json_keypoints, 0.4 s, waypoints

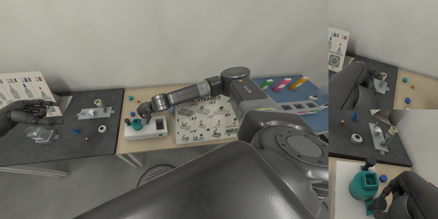R 413 -57 127, 0 0 -100, 81 58 0, 11, tips 15 28 124, 16 65 126, 7 45 63, -10 42 57, -22 41 51. L 405 237 369, 18 -69 -70, -97 -25 0, 54, tips 16 0 125, 15 -93 126, 6 -44 74, -10 -40 66, -22 -39 59. Base. Head -23 54. Camera 60 -28 689, 53 -23 -81, -39 -92 0
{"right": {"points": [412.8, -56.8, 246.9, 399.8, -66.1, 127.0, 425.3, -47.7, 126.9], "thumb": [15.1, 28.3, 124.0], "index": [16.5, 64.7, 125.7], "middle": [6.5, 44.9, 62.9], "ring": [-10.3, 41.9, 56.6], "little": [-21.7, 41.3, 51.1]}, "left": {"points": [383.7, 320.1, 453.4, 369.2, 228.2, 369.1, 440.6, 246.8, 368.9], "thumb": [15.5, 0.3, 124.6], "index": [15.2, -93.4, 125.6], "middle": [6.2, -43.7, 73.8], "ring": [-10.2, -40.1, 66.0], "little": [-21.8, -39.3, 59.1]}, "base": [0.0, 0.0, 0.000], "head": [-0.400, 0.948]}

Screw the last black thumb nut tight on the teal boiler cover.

{"right": {"points": [412.7, -56.0, 247.2, 402.7, -53.8, 127.2, 422.1, -58.4, 127.1], "thumb": [19.2, 45.4, 118.9], "index": [18.2, 46.3, 119.5], "middle": [6.6, 44.5, 62.9], "ring": [-10.2, 42.8, 55.6], "little": [-21.7, 42.2, 51.2]}, "left": {"points": [383.1, 320.6, 453.4, 368.5, 228.6, 369.2, 440.3, 247.3, 369.0], "thumb": [15.5, 0.5, 124.6], "index": [15.2, -93.2, 125.6], "middle": [6.2, -43.7, 74.0], "ring": [-10.2, -40.1, 65.5], "little": [-21.6, -39.3, 59.1]}, "base": [0.1, -0.2, 0.000], "head": [-0.400, 0.947]}
